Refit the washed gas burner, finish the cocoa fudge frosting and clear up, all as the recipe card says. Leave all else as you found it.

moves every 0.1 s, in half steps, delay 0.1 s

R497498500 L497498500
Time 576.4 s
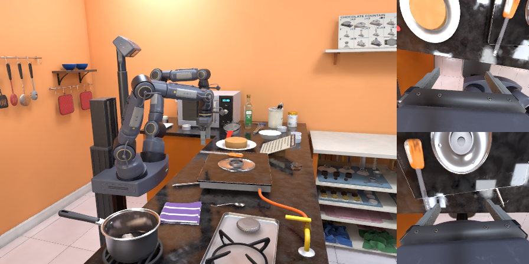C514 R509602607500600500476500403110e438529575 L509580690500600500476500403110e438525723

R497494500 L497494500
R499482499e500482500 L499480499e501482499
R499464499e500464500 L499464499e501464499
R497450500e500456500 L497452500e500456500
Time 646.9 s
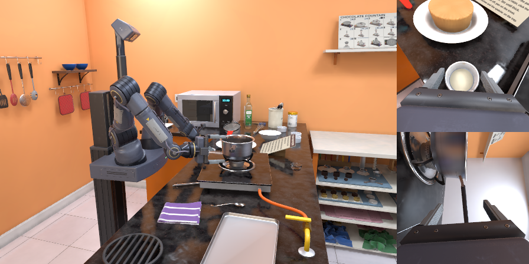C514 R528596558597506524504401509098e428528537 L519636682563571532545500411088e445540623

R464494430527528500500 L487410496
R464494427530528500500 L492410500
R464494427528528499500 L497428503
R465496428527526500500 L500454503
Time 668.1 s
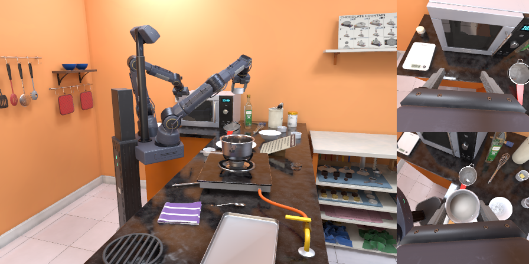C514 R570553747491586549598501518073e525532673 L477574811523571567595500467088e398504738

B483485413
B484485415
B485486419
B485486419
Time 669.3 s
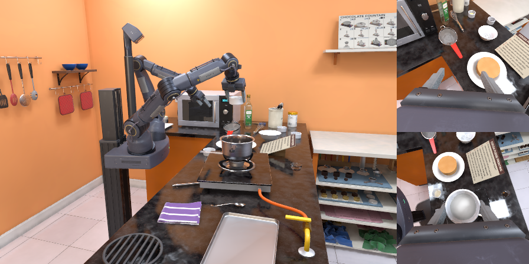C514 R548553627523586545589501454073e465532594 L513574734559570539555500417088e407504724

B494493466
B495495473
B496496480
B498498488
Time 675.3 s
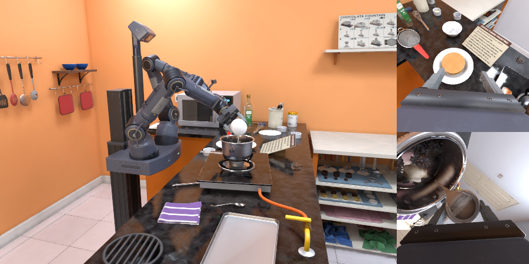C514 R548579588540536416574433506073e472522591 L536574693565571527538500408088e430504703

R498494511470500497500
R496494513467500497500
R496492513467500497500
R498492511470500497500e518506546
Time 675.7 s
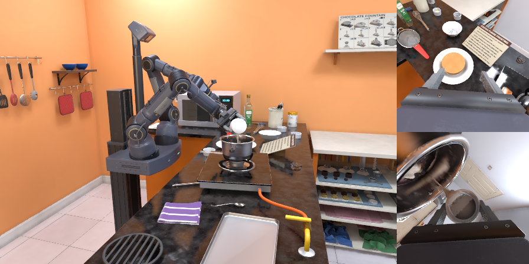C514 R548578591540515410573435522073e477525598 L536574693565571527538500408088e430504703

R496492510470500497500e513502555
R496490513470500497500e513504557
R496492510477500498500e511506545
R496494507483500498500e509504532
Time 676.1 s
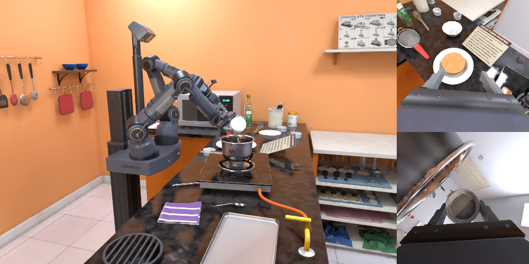C514 R548577593540495409572440535073e481526609 L536574693565571527538500408088e430504703

R497496503490500499500
hold
hold
hold
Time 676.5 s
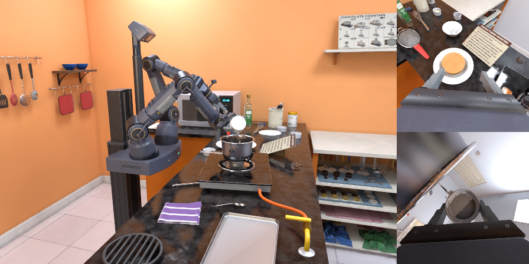C514 R548576594540489409572442539073e482527613 L536574693565571527538500408088e430504703

hold
hold
hold
hold
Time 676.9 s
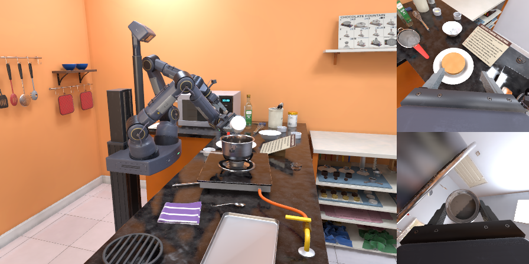C514 R548576594540489409572442539073e482527613 L536574693565571527538500408088e430504703

hold
hold
hold
hold
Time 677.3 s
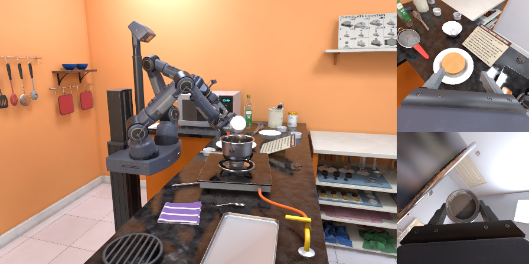C514 R548576594540489409572442539073e482527613 L536574693565571527538500408088e430504703

hold
hold
hold
hold
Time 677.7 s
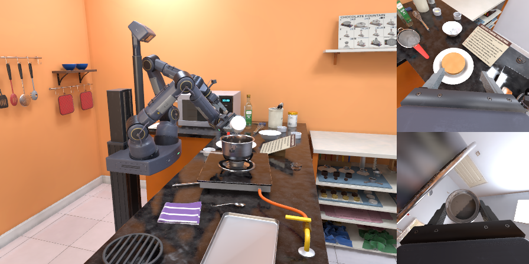C514 R548576594540489409572442539073e482527613 L536574693565571527538500408088e430504703

hold
hold
hold
hold
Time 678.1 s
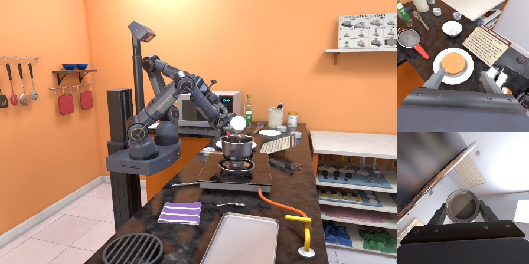C514 R548576594540489409572442539073e482527613 L536574693565571527538500408088e430504703

hold
hold
hold
R496500499
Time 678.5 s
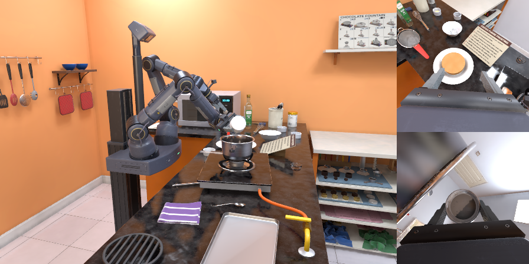C514 R548576594540489409572442539073e482527613 L536574693565571527538500408088e430504703

hold
hold
hold
R498500496506500500500
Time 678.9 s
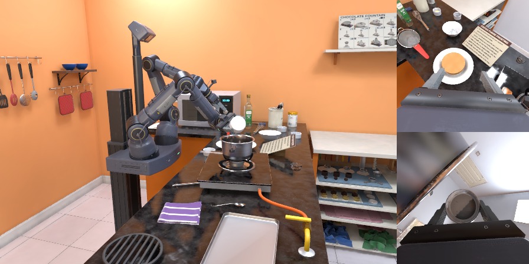C514 R548577594540489409572442539073e482527613 L536574693565571527538500408088e430504703

R498500493514500502500e484486499
R499502489526500502500e473474497
R498504487534500501500
R498506485538500502500
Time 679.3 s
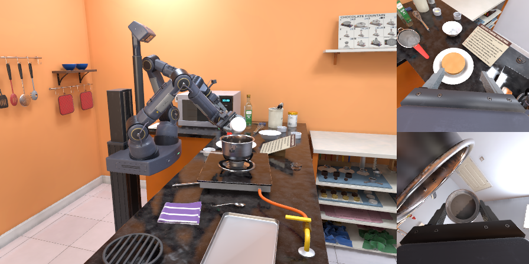C514 R548577592540502408572438531073e479524612 L536574693565571527538500408088e430504703

R501506484540500504500
R499504486538500502500
R498504487538500502500
R498504487538500502500
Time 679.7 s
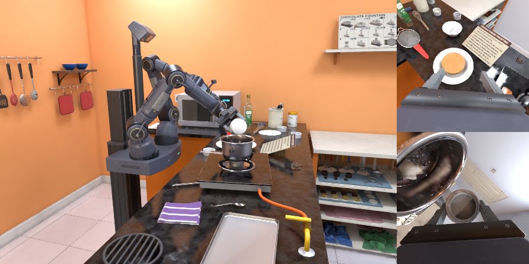C514 R548579589540529413573433512073e472519604 L536574693565571527538500408088e430504703

R498504487540500504500
R499506489540500504500
R499504489538500502500
R498504490538500502500
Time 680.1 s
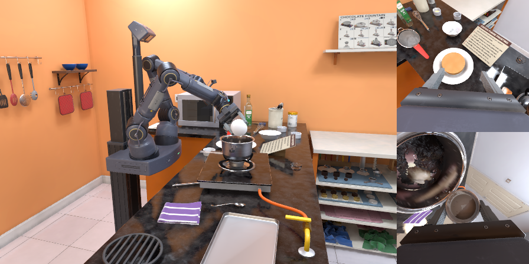C514 R548580586539554425575435492073e465516596 L536574693565571527538500408088e430504703

R498504490538500502500
R498504490538500502500
R500502492538500502500
R498500493540500504500
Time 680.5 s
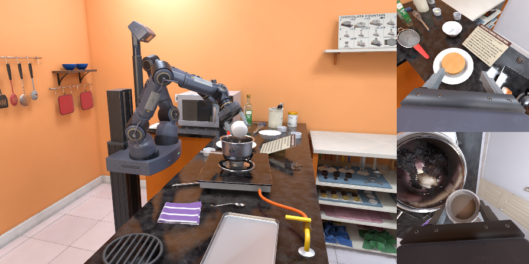C514 R549582584537573443576441474073e459514589 L536574693565571527538500408088e430504703

R498498496540500504500
R498498496540500501500
R498498496537500501500
R494498492538500502500
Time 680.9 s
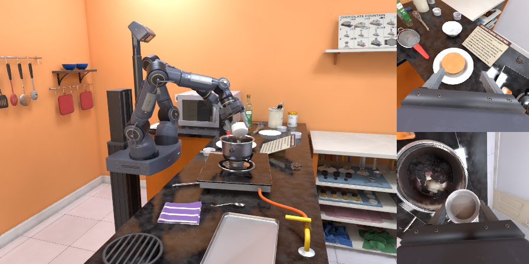C514 R549582583536587467577452458073e454515583 L536574693565571527538500408088e430504703

R490498491537502501500
R481496485533506500500
R468496479528510499500
R443500465522518496500
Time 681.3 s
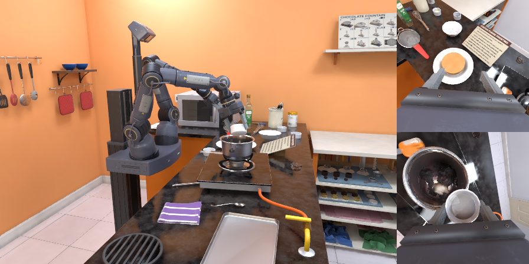C514 R546581580535593489576465445073e450516576 L536574693565571527538500408088e430504703

R421504450515526495500
R412506442511530494500
R409508436508530494500
R415514433508530494500
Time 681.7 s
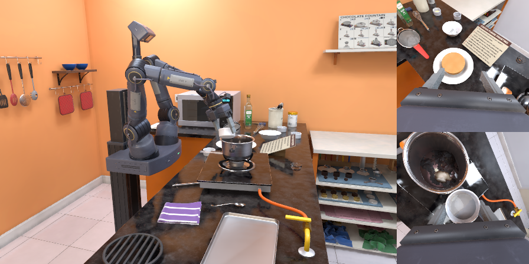C514 R530583569538592493563469428073e434512576 L536574693565571527538500408088e430504703

R419518429508532494500
R427524426508530494500
R432530420508532494500
R446536416508532494500
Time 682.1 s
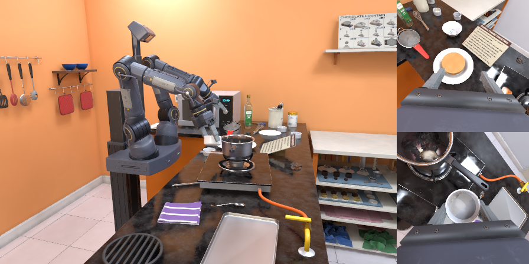C514 R514588553540591490543471414073e420508581 L536574693565571527538500408088e430504703

R456540412508532494500
R466544407508532494500
R474544406507530493500
R480546403507530493500e513526453
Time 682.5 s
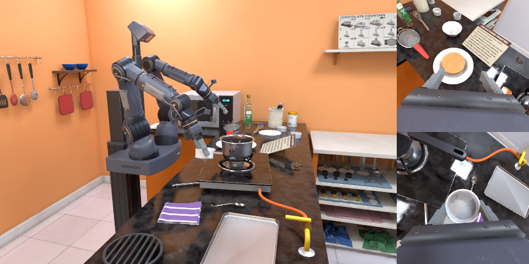C514 R505597533542590486521476405073e420509578 L536574693565571527538500408088e430504703

R482546400508532491500
R483546403508532491500
R483546403507532493500
R483544403508530494500
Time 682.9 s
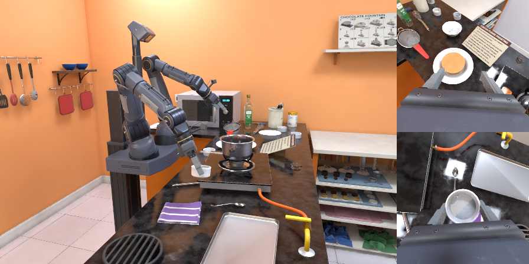C514 R501607512543588482497482402073e423516568 L536574693565571527538500408088e430504703

R481542402508530494500
R480544403507532493500
R481544402508532491500
R480542403508530491500
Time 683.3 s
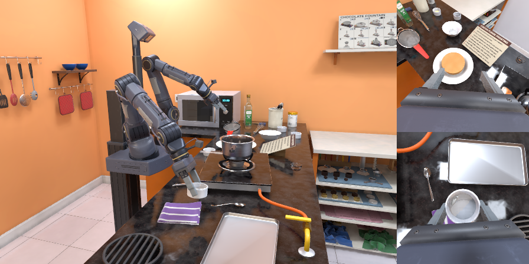C514 R498618491543588478474489404073e427526556 L536574693565571527538500408088e430504703

R478542402507532493500
R480544403507532493500
R483544412507528493500
R486552436504520496500
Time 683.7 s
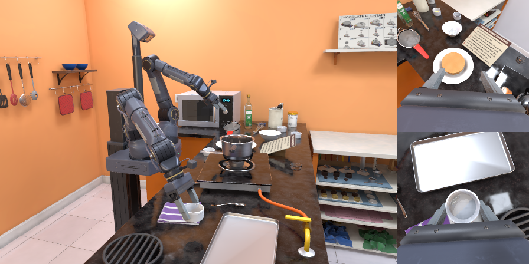C514 R493628469542587474452497412073e431540546 L536574693565571527538500408088e430504703

R491558459503514497500
R496546483
R499528499
R499510504
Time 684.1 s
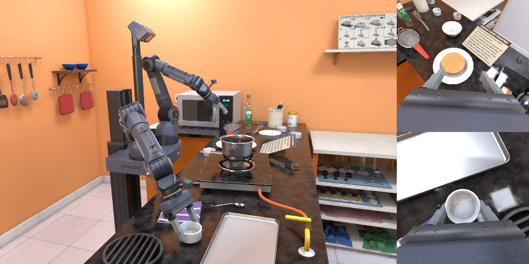C514 R492639461542587472445500417073e433553539 L536574693565571527538500408088e430504703

hold
hold
R500496503
hold
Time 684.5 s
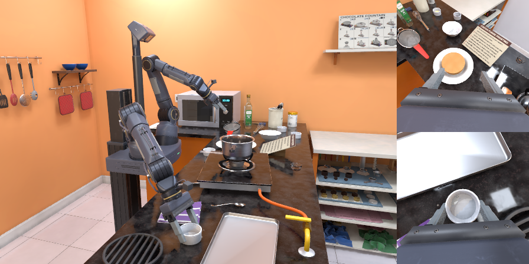C514 R492640461542587472445500416073e433554539 L536574693565571527538500408088e430504703

hold
R502494504
hold
hold
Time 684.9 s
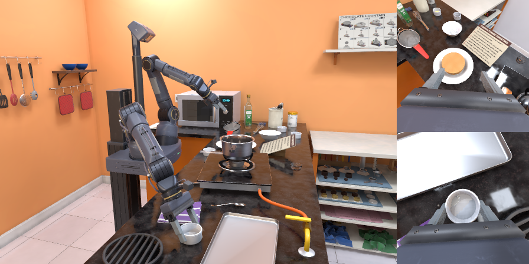C514 R492640462542587472445500416073e433554539 L536574693565571527538500408088e430504703

hold
hold
hold
hold
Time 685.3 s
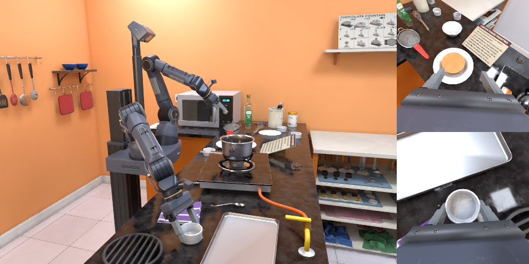C514 R492640462542587472445500416073e433553539 L536574693565571527538500408088e430504703

hold
hold
R500498503500500500515 L500500503500500500491
hold
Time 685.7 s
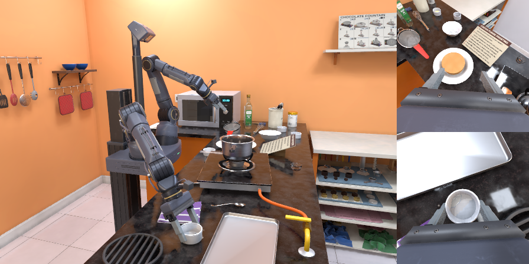C514 R492640462542587472445500416073e433553539 L536574693565571527538500408088e430504703

hold
R497496503 L497498503
hold
hold
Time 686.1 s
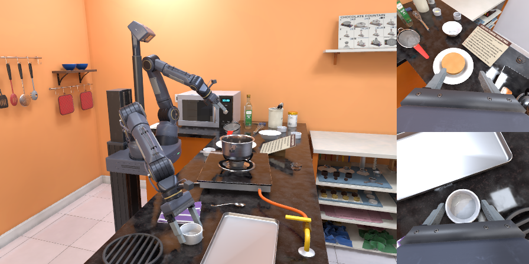C514 R492640462541587472445500416088e434553539 L536574693565571527538501408079e430504703

R499492501 L503502506
R497478503 L516506512500502500500
R495460506 L535512521500506500500
R492440509 L558520534500512500500
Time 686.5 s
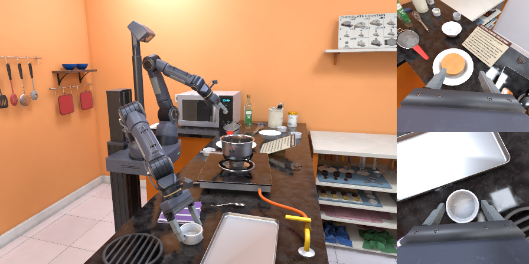C514 R492637462542587472445500416088e433552540 L539575694566570527537501407079e431503702

R491428519 L579526544499514499500
R490428534500502500500 L587530547499516499500
R490438556501502501500 L587530547500516500500
R489446574503502503500 L589528548500516500500
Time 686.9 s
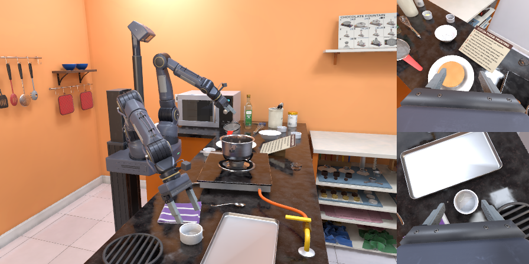C514 R490623467541587472444500417088e431542544 L556581702568571520527501404079e447501704

R491454587503502503500 L587528550499516499500
R492458592503504503500 L583528548497516500500e586510530
R490460591 L576528550500516500500e582514531
R493462585503502503500 L565526553500516500500e570516539
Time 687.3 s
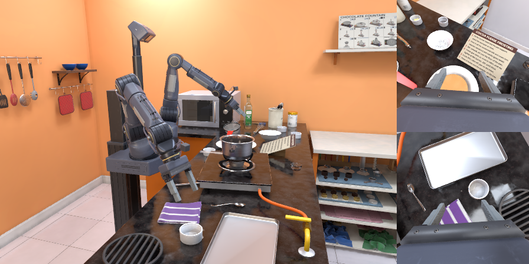C514 R489614485539588472442500418088e427526556 L574587712569571512516500401079e466501709

R493462582503502503500 L555526555499514499500e562518551
R492466577503504503500 L545524557499514499500e550518561
R494468573 L537522558500512500500e541520565
R492470568501502501500 L531520558500512500500e533522565
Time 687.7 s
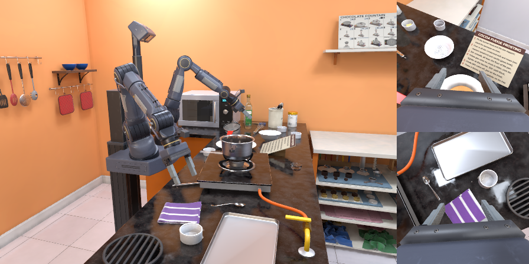C514 R487606502537589473441500420088e423515569 L585593723570571504506500400079e480505719

R493468567503502503500 L526520561499512499500e526524567
R495470565503502503500 L519520566499512499500e520524567
R493470567 L515520567500512500500
R493470567500502503500 L513522572500512500500
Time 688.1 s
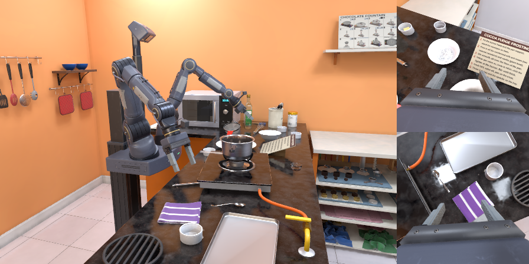C514 R486600516535590473439500421088e419509579 L591597736571571498498500400079e485510733

R493468570502504504500 L514524577500512500500e514532564
R494472560 L513526584500514500500e514536562
R494480543 L516526590500516500500
R496490526 L515528597500516500500
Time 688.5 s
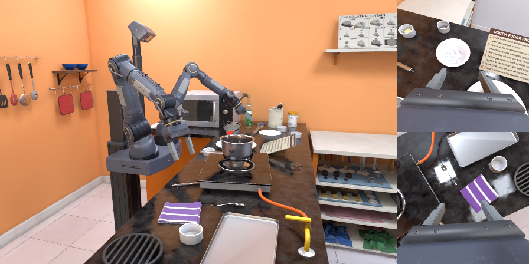C514 R485594529533590473438499422088e412505588 L594603753570571491488500401079e489517747

R498496511 L515528597501514499500
R499498501 L511524580501512499500
L507516552500510500500
L503508527
